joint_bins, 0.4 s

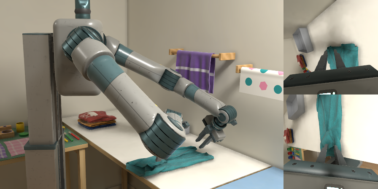R joints 46 44 -86 123 65 -52 60, 366 -36 89, -12 59 -80, 20 -77 -60, 28. L joints 64 4 -93 49 62 -110 74, 613 173 63, -29 60 -74, 31 -68 -67, 28. Torso joints 819. Base. Camera 192 -1339 631, 8 98 -20, 100 -8 1

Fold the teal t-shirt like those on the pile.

153 119 120 129 141 95 108 62 143 155 113 194 144 145 136 56 127 128 128 128
